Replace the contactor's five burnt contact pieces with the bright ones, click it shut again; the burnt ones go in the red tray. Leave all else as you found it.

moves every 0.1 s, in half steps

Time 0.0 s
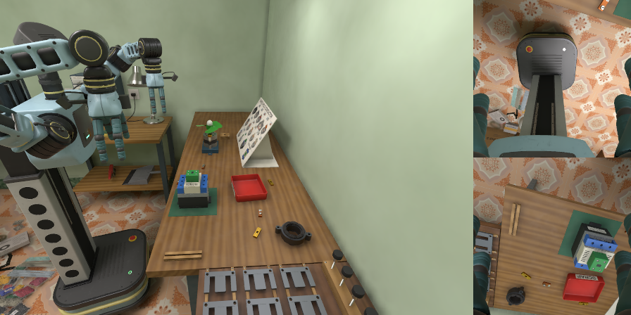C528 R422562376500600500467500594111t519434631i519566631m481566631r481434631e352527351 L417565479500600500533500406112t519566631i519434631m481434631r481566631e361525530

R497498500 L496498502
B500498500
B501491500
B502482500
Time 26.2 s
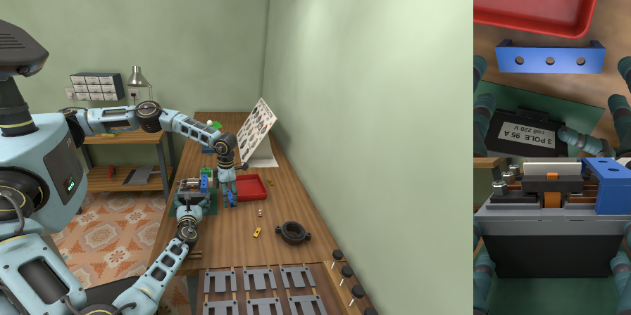C528 R460635412493513599600499507104t519440631i519561632m481560632r481441632e442604288 L490635423500600502533502406104t519560631i519440631m481440631r481560631e419567446

L496408502500484500500
L493388502500470500500
L488390503500450500500e488436503
L482408504499430502500
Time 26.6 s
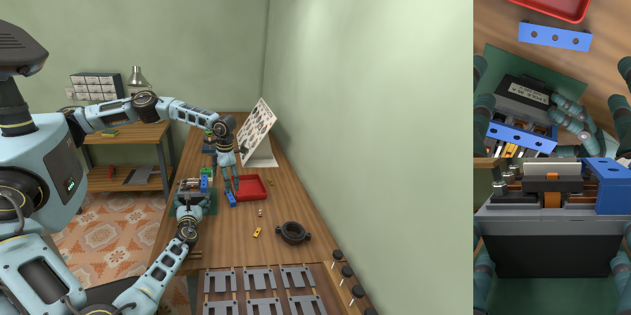C528 R460635412493513599600499507104t519440631i519561632m481560632r481441632e442604288 L489618423500600502551501414104t519560631i519440631m481440631r481560631e417558448

L478440503499412502500
L475466503499398502500
L478486503498392499500
L479494504498388499500
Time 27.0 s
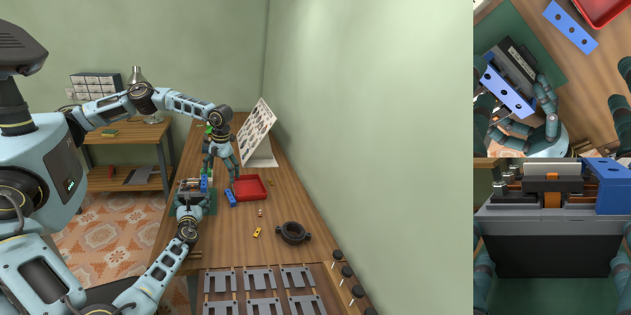C528 R460635412493513599600499507104t519440631i519561632m481560632r481441632e442604288 L485612424500600501590501456104t519560631i519440631m481440631r481560631e415550450

L480500503500388500500
L480500503500388500500e489478504
L483502502500388500500e489476502
L482502504498388499500e489476504
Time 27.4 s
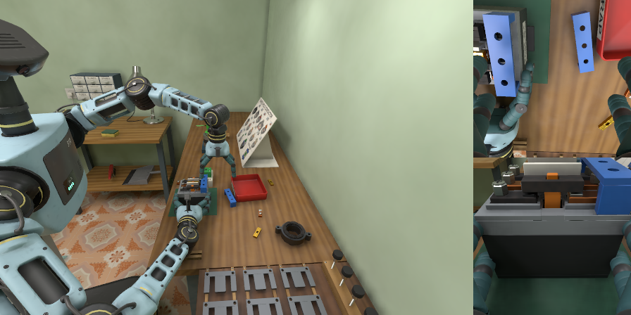C528 R460635412493513599600499507104t519440631i519561632m481560632r481441632e442604288 L482612424499600501598500520104t519560631i519440631m481440631r481560631e413547452

L483502502498388499500e489476502
L482502504500388500500
L482500504500388500500
L480500503500388500500e490486510
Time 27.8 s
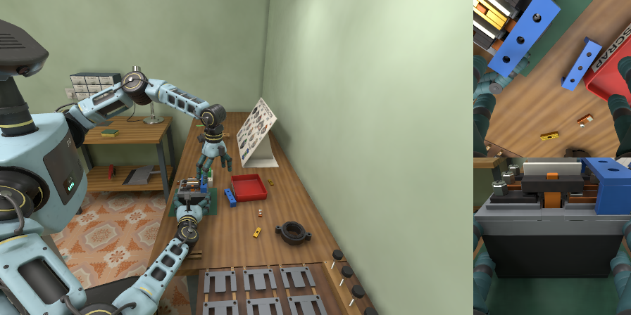C528 R460635412493513599600499507104t519440631i519561632m481560632r481441632e442604288 L480612424500600500566500575104t519560631i519440631m481440631r481560631e411542452

L478500503498390499500
L478500503498392499500e488490519
L478504503500406500500e489494517
L479508501499422502500
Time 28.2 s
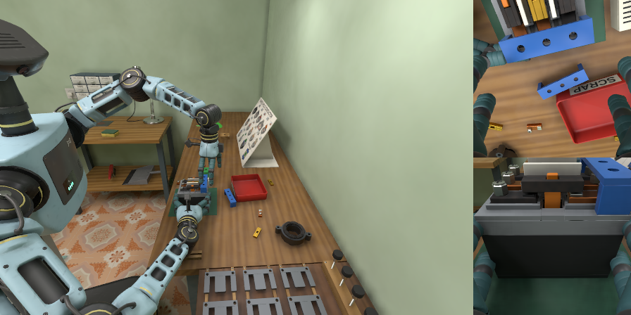C528 R460635412493513599600499507104t519441631i519561632m481560632r481441632e442604288 L476612424500600500517500598104t519560631i519440631m481440631r481560631e408540455

L483514502499448502500
L488518503500468500500
L492516504500486500500
hold
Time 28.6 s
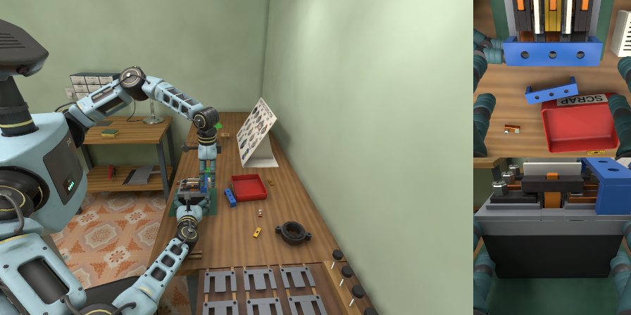C528 R460635412493513599600499507104t519440631i519561632m481560632r481441632e442604288 L474614424500600500492500600104t519560631i519440631m481440631r481560631e408539456

hold
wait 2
L500508503
L502518501
L502530501
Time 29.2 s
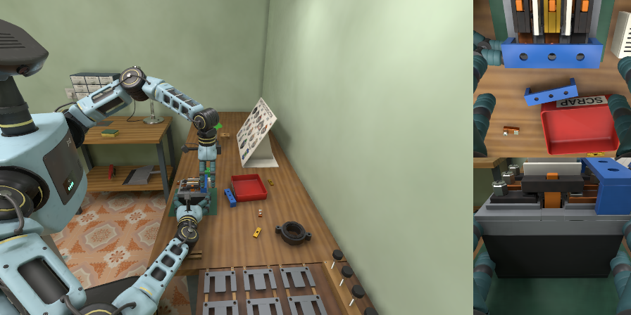C528 R460635412493513599600499507104t519440631i519561632m481560632r481441632e442604288 L474616424500600500493500600104t519560631i519440631m481440631r481560631e408540456

L502538501
L500536503e508524509
L500530503e507524510
L500522503e504520511
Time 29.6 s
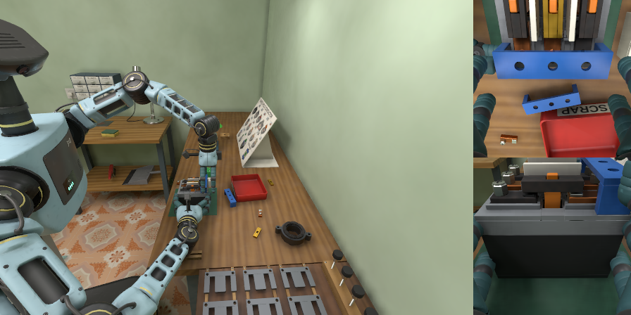C528 R460635412493513599600499507104t519440631i519561632m481560632r481441632e442604288 L474621424500600500493500600104t519560631i519440631m481440631r481560631e409543457

L499514502
L499508502
hold
hold
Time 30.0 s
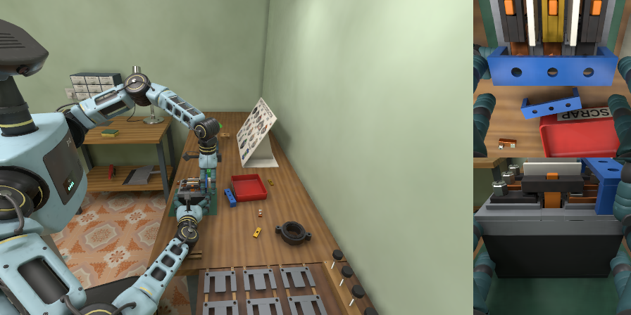C528 R460635412493513599600499507104t519440631i519561632m481560632r481441632e442604288 L474623424500600500493500600104t519560631i519440631m481440631r481560631e410545458

hold
Lt500487500i500512500m500512500r500488500
hold
Lt500488500i500511500m500511500r500489500
Lt500501500i500501500m500511500r500489500
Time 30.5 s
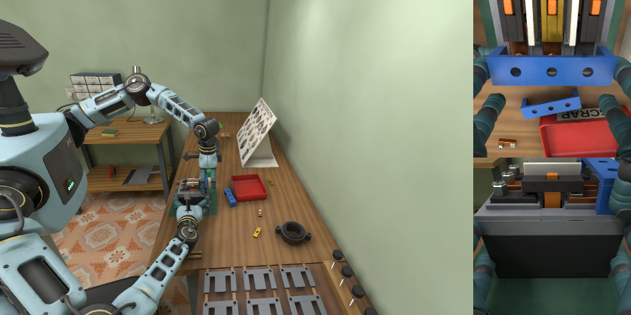C528 R460635412493513599600499507104t519440631i519561632m481560632r481441632e442604288 L474623424500600500493500600086t519551631i519448631m481450631r481549631e410545458

Li500498500m500511500r500489500
Lm500511500r500489500
Lm500511500r500489500
Lt500492501i500511501m500509499r500491499
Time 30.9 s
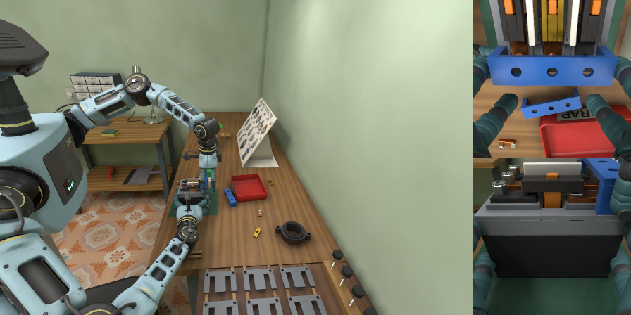C528 R460635412493513599600499507104t519440631i519561632m481560632r481441632e442604288 L474623424500600500493500600090t519553631i519446631m481463631r481537631e410545458

Lt500474499i500538497m500531492r500469492
Lt500459493i500559485m500547478r500453478
L499500502t500455490i500564478m500546474r500454474
L499496502t500451487i500567473m500530480r500469480
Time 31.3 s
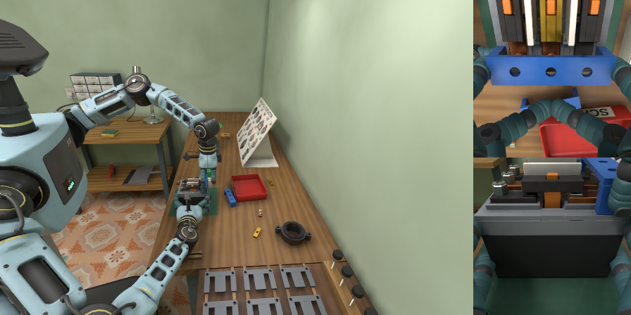C528 R460635412493513599600499507104t519440631i519561632m481560632r481441632e442604288 L474623424500600500493500600082t519548631i519450631m481495622r481505622e410545458

L500492500m500522486r500478486
L500486500
L498478499
L500472500
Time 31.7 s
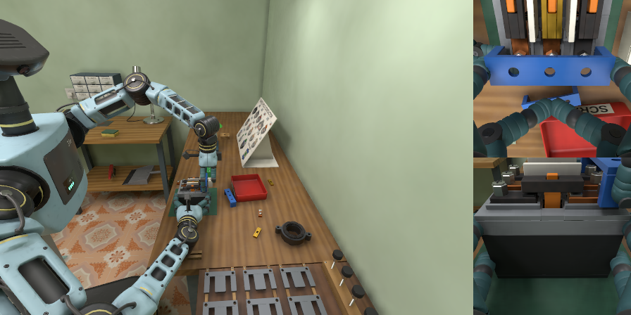C528 R460635412493513599600499507104t519441631i519561632m481560632r481441632e442604288 L474621424500600500493500600082t519547631i519449631m481495623r481505623e409544458

L499476502500500500500
L500480503
L499476502
L499470502
